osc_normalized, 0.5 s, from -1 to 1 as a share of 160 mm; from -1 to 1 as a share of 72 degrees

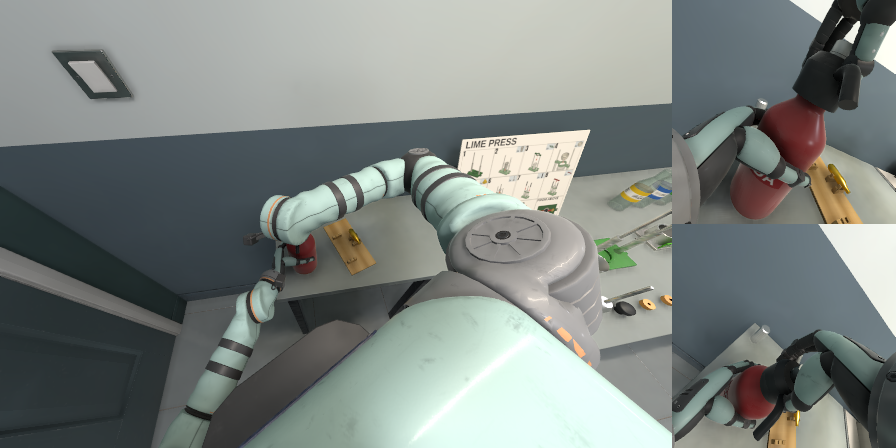R 397 -158 191, 2 0 -100, 87 -49 2, 38, tips -11 12 100, 18 59 105, 6 66 105. L 384 -176 97, -6 -96 -28, -100 6 1, 72, tips 11 -1 106, 19 -87 102, 6 -86 106. Base. Head -36 52. Camera 77 -45 667, 46 -37 -81, -59 -81 3

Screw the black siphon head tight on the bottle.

[-0.016, -0.019, 0.003, 0.000, 0.000, 0.126, 0.09, -0.231, -0.265, 0.084, 0.009, 0.134, 0.044, 0.024, 0.111, 0.033, 0.000, 0.000, 0.000, 0.000, 0.000, 0.000, -0.43, 0.000, 0.000, 0.000, 0.000, 0.000, 0.000, 0.000, 0.000, 0.000, 0.000, 0.000, 0.000, 0.000, 0.000]
